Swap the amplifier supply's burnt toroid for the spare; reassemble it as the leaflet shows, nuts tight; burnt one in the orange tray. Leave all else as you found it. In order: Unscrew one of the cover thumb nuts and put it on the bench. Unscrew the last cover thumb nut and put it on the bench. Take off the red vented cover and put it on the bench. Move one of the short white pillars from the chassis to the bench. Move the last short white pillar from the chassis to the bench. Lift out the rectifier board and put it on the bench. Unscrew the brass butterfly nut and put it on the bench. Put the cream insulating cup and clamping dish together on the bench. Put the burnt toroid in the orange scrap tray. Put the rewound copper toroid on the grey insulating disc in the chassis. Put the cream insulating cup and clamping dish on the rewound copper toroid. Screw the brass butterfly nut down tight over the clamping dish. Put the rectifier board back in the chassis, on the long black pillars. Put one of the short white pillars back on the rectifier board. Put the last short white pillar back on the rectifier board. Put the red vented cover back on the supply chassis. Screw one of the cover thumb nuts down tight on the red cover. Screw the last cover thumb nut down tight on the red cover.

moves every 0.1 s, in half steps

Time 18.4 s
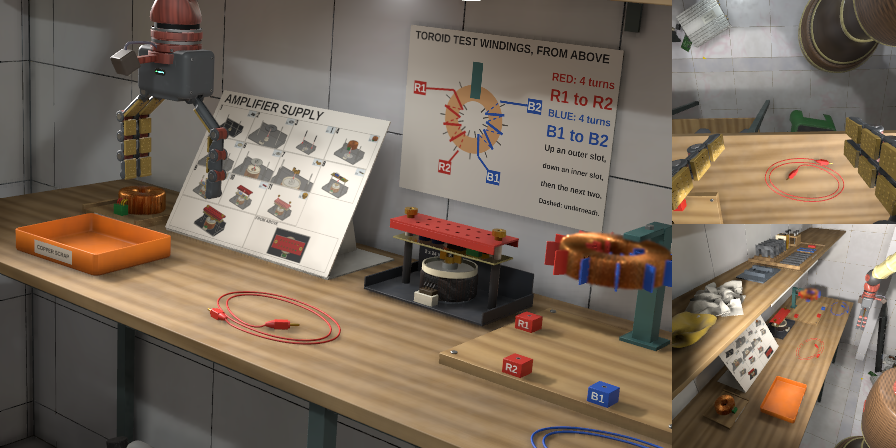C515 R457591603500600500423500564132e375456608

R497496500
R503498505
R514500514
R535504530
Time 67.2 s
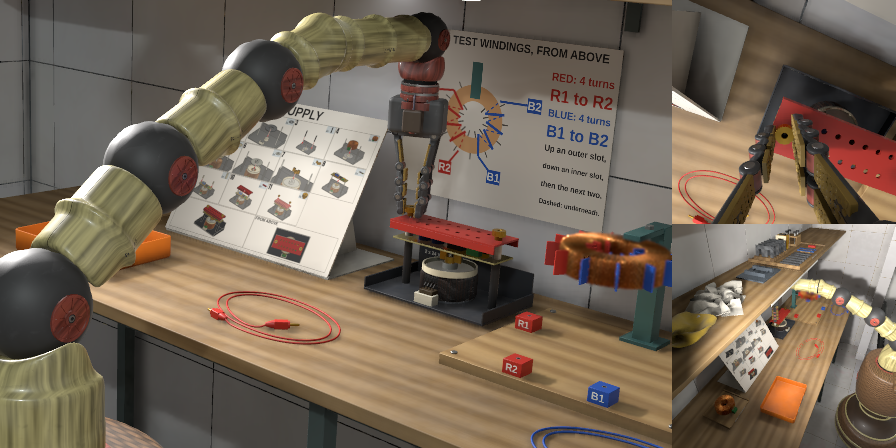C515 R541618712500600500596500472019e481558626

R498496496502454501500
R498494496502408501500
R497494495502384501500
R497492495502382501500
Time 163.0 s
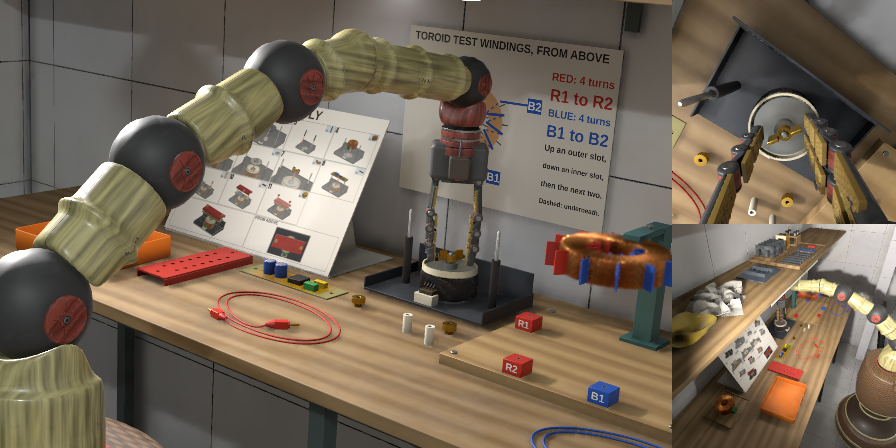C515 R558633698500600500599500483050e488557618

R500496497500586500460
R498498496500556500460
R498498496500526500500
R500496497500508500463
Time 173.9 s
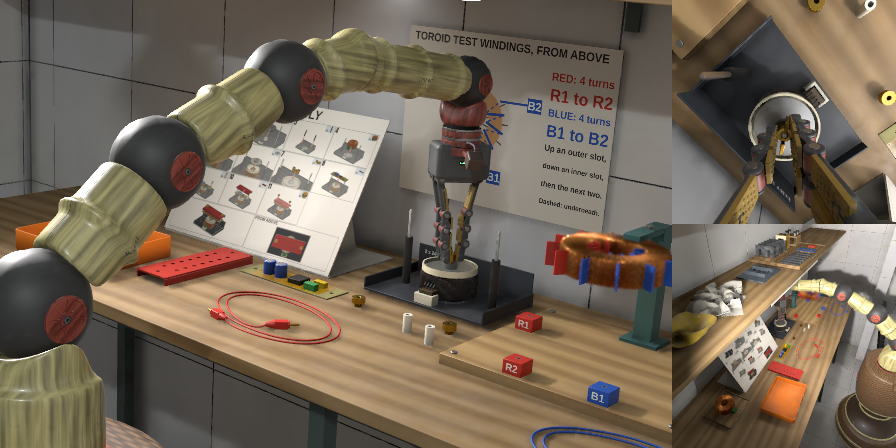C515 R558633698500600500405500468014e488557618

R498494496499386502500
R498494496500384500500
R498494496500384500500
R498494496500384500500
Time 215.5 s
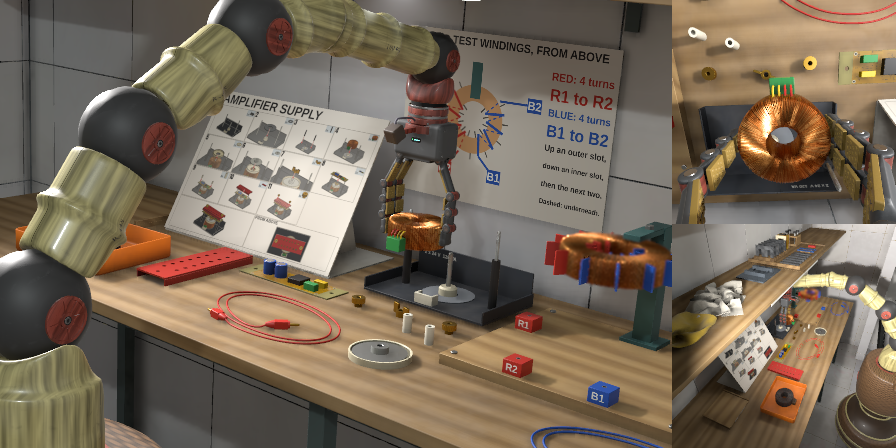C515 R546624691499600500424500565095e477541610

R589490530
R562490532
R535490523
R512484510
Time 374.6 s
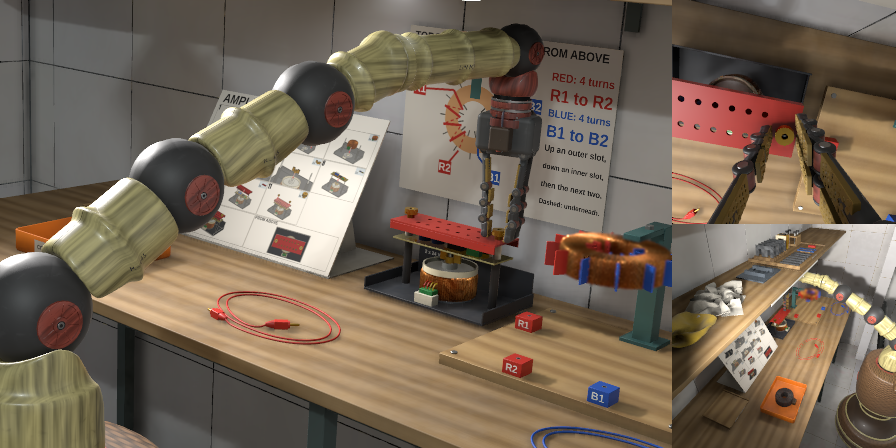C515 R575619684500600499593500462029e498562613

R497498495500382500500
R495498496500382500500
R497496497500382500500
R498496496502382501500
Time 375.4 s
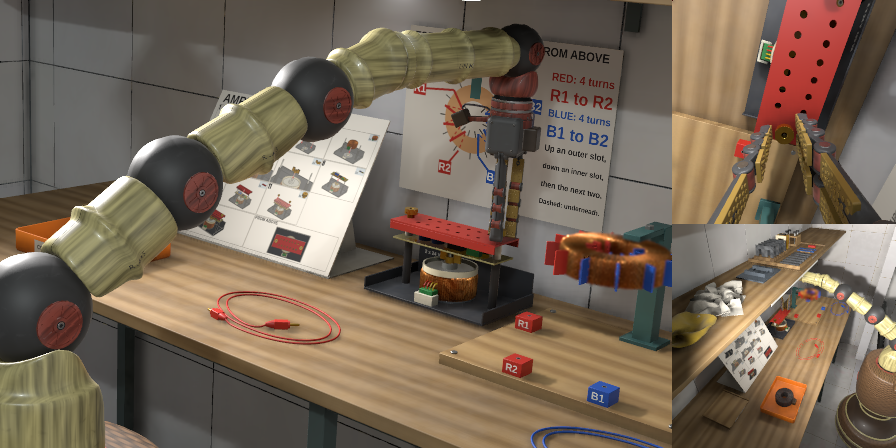C515 R575619683500600500528500596029e498561612

R497498497500382500500
R497496495500382500500
R495496496500382500500
R497498497499382502500
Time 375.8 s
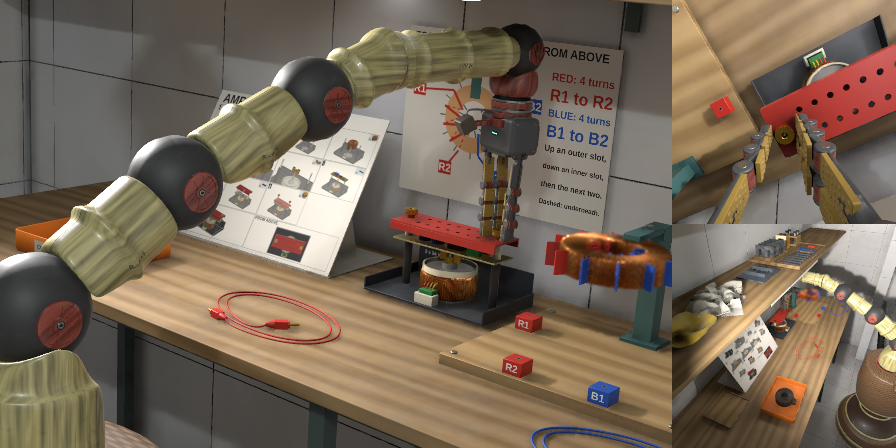C515 R575619683500600500457500590029e497561612

R497498497499382502500
R497500497500382500500
R497498497500382500500
R495496496500380500500
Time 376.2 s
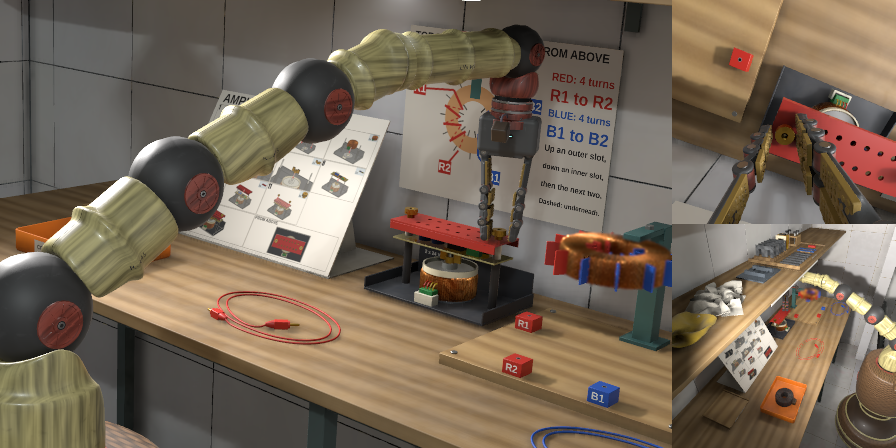C515 R575619683500600500402500518029e498562612

R497496497500380500500
R497498497500382500500
R497498497500382500500
R495498496500382500500
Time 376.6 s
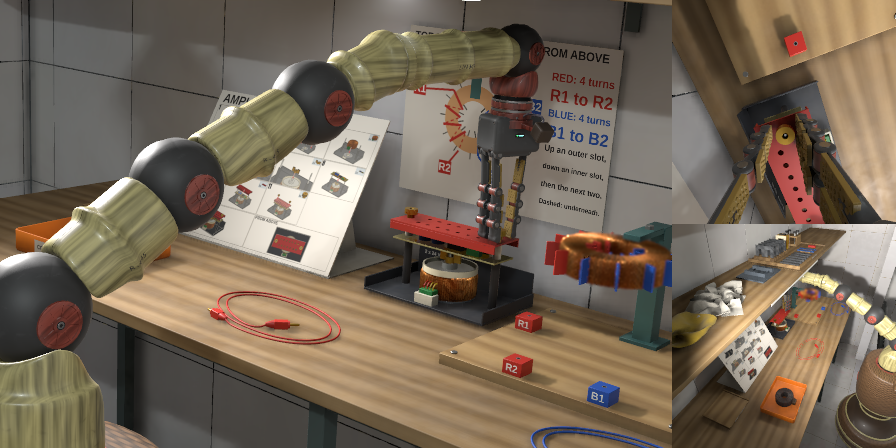C515 R575619684500600500421500439029e498562613

R495496496500382500500
R495496496500382500500
R497496497499382502500
R497498497499386502481
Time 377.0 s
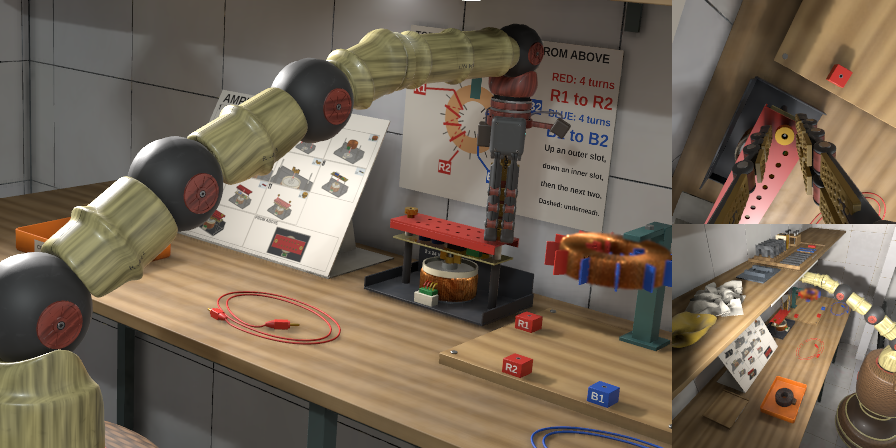C515 R575618683500600499492500400029e498562613

R497498497502412501500
R494498495502444501500
R495496493500474500500
R495498496
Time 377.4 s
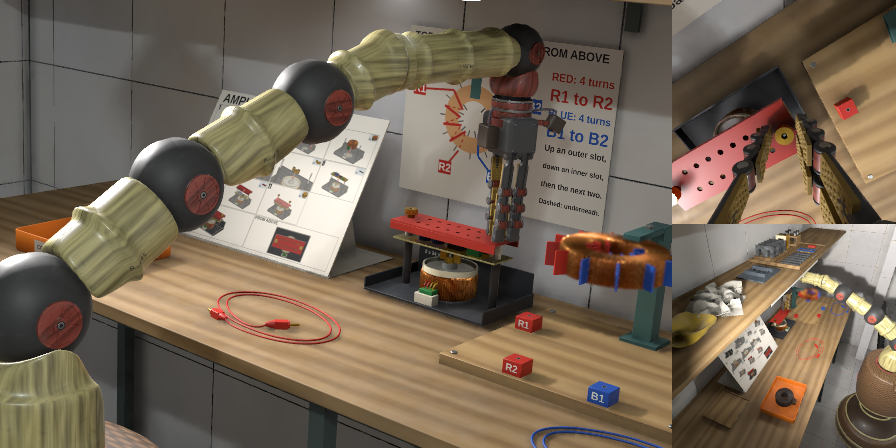C515 R575619683500600500537500407028e498562613

hold
hold
hold
hold
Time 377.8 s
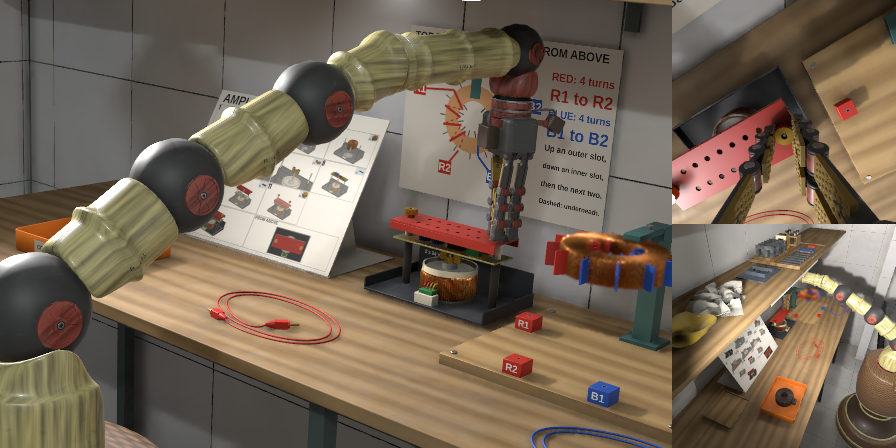C515 R575619683500600499537499407019e498562613

R497498497501546498500
R497498497501592498500
R497498497501616498500
R497498497501618498500
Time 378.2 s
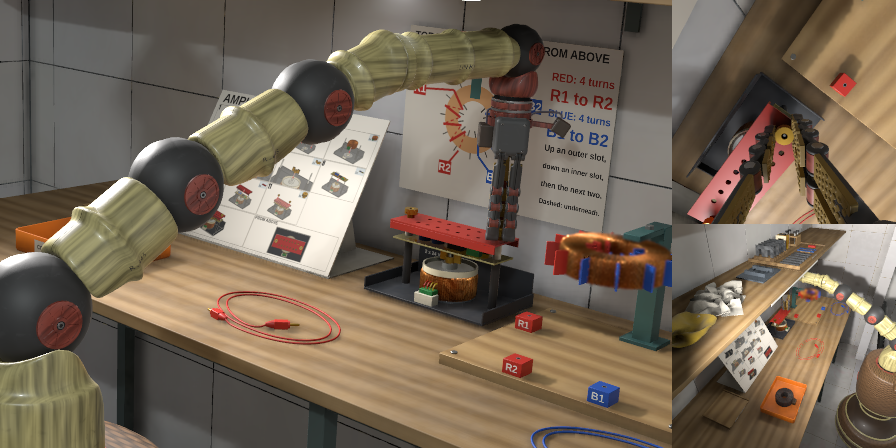C515 R575619683500600500487500401019e498562613

R497498497501618498500
R497498497500618500500
R497498497500618500500
R497498497501620498500
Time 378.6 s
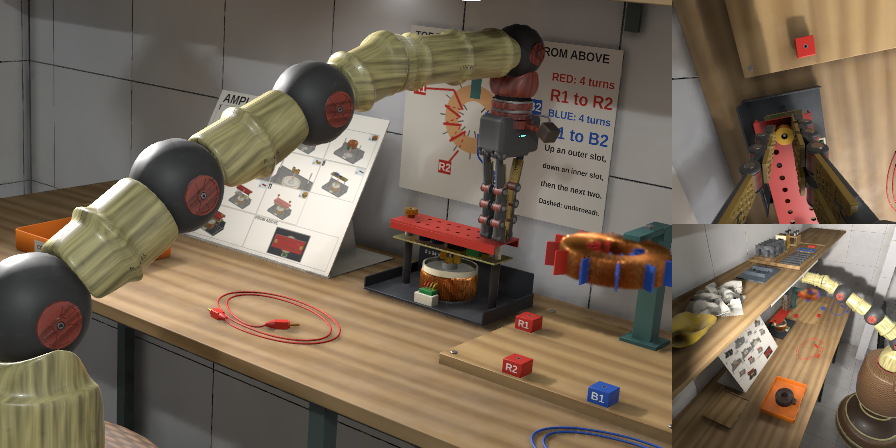C515 R575619683500600500418500443019e498562613

R497498497501620498500
R497498497501618498500
R498498496501618498500
R498498496498618499500
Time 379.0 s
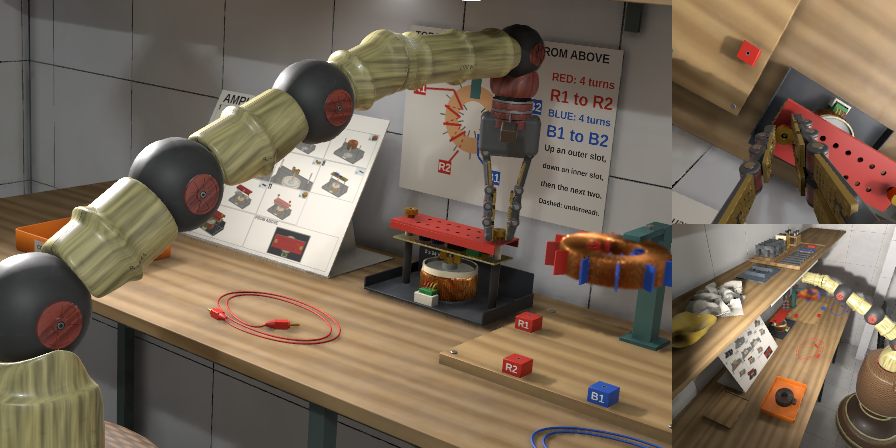C515 R575619683500600500403500524019e498562612

R497498497498618499500
R497498497500618497500
R497498497500618497500
R497498497500618497500
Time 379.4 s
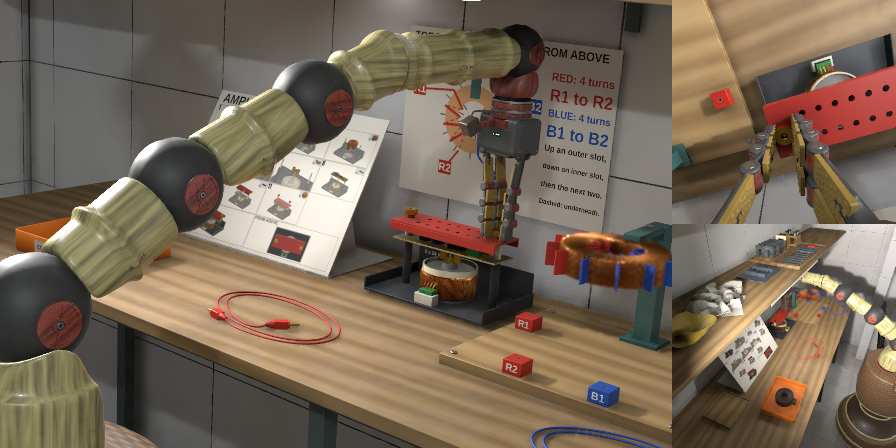C515 R575619683500600500452500588019e498562613

R497498497501620498500
R497498497501620498500
R497498497500618497500
R497498497500618497500
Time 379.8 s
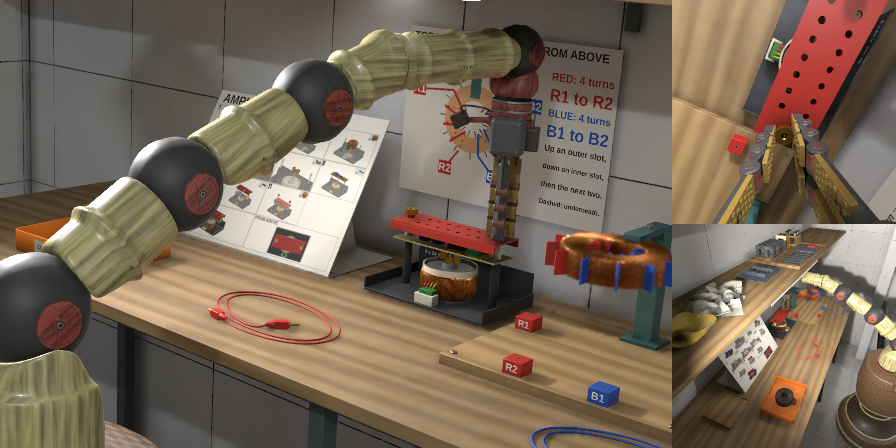C515 R575619683500600500534500594019e498562612

R497498497501618498500
R497498497501618498500
R497498497501618498500
R497498497501618498500
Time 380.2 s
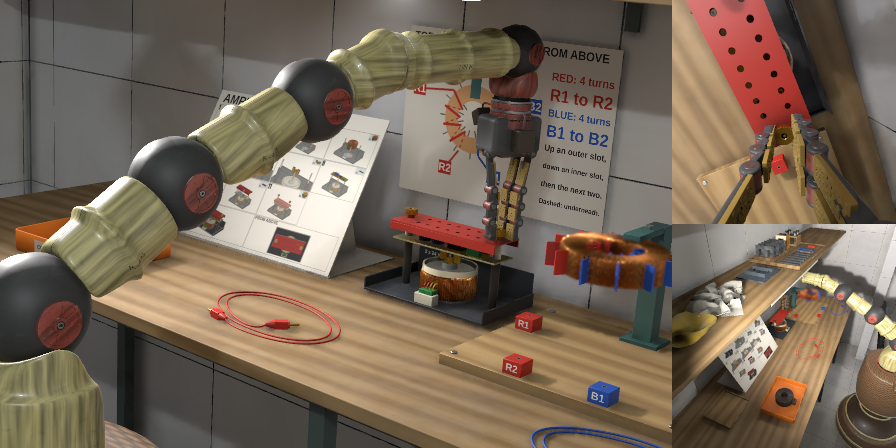C515 R575619683500600500592500538019e498562612

R497498497501618498500
R497498497498614499510
R497498497498588499500
R497498497500556497500
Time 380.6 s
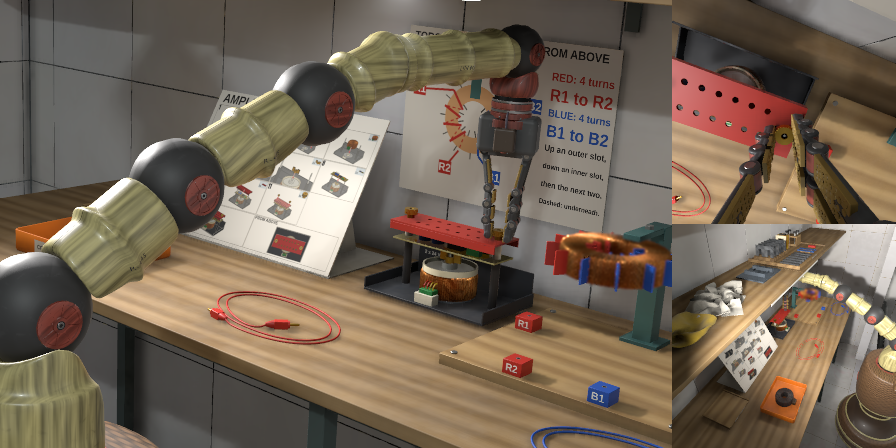C515 R575619683500600499593500464020e498563613

R497496497501528498500
hold
hold
hold
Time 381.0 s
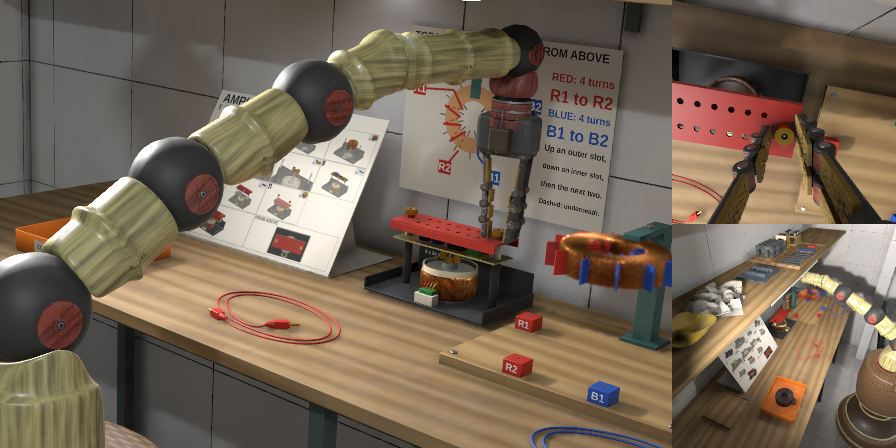C515 R575619684500600500588500453029e498562613

hold
hold
R495498496500454500500
R497498495500406500500
R497498495500382500500
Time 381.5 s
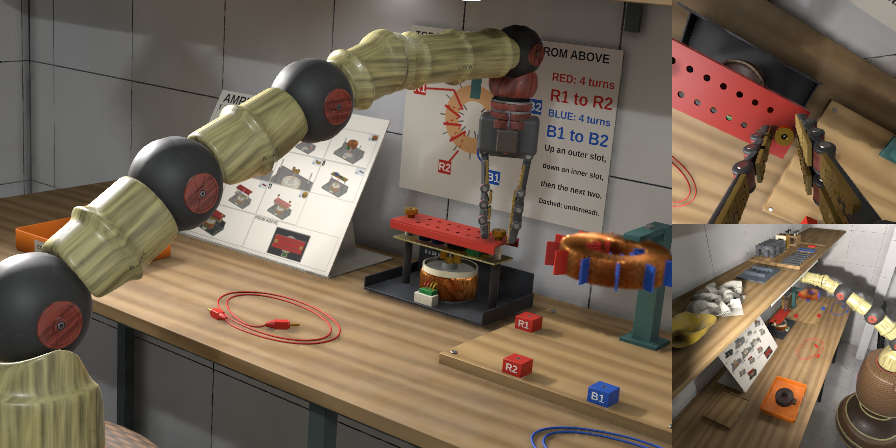C515 R575619683500600500600500493029e498562612

R497496495500382500500
R495496496500382500500
R497496497500382500500
R498498496500382500500
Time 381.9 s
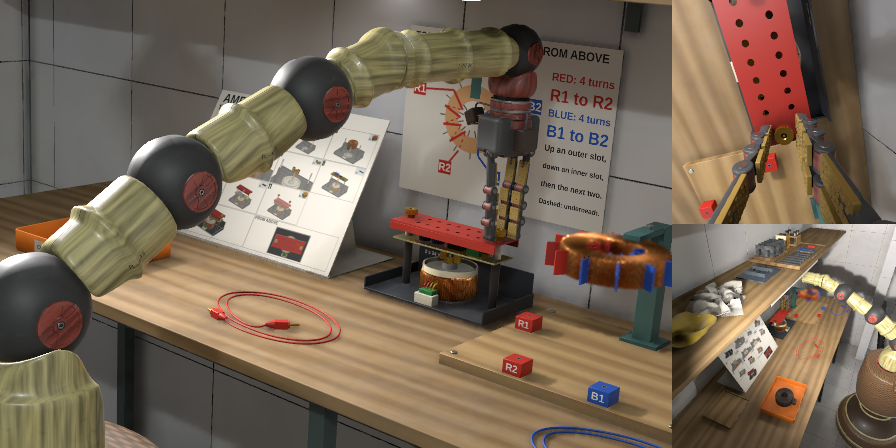C515 R575619683501600500572500569029e497561612

R498498496499382502500
R497498495499382502500
R495498496500382500500
R497496497502382501500
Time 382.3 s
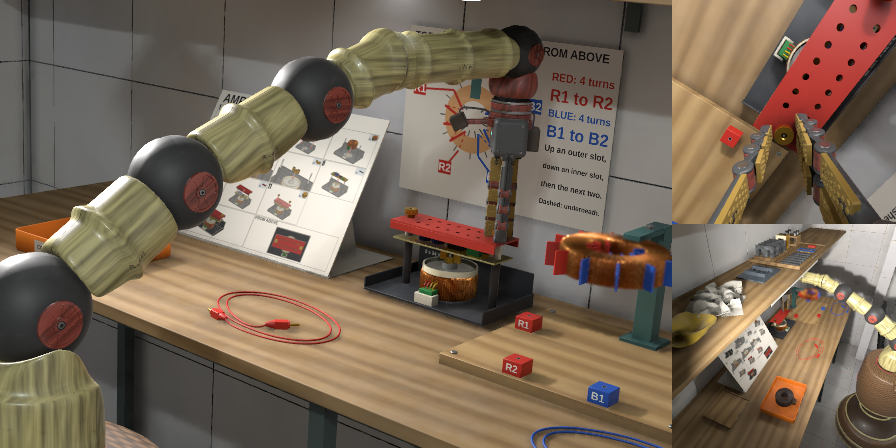C515 R575619683500600500508500600029e497561612

R498496496500382500500
R498500496499382502500
R497498497500382500500
R497496497500382500500
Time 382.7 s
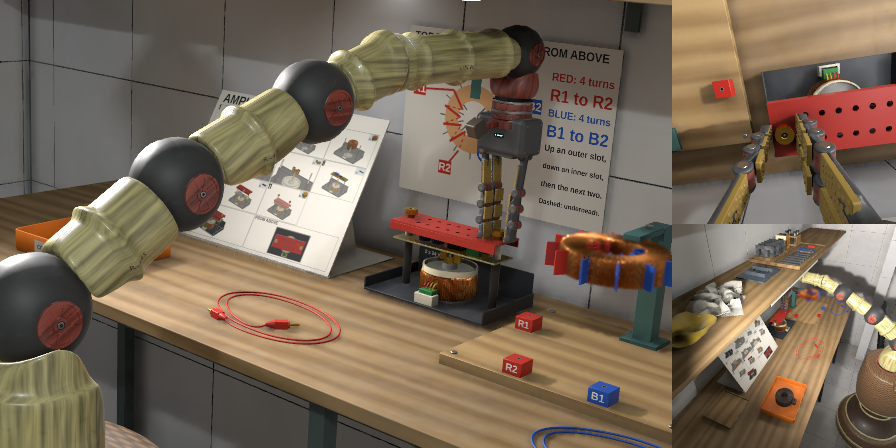C515 R575619683500600500424500565029e498562612

R497496497500382500500
R497496497500380500500
R497498497500380500500
R495498496500382500500
